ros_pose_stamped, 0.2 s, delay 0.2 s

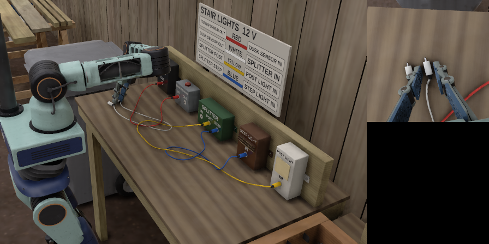R 413 405 865, -13 33 -94, 94 35 -1, 27. Base. Camera -215 -1240 1778, 44 74 -51, 87 -49 3
pose: {position: {x: 0.4129, y: 0.4052, z: 0.8647}, orientation: {x: -0.560, y: -0.809, z: -0.098, w: 0.151}}
gripper: {position: 0.0265}
base: {forward: 0.0000, left: 0.0000, turn_left: 0.000}

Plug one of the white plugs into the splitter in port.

pose: {position: {x: 0.4129, y: 0.4052, z: 0.8649}, orientation: {x: -0.560, y: -0.809, z: -0.098, w: 0.151}}
gripper: {position: 0.0000}
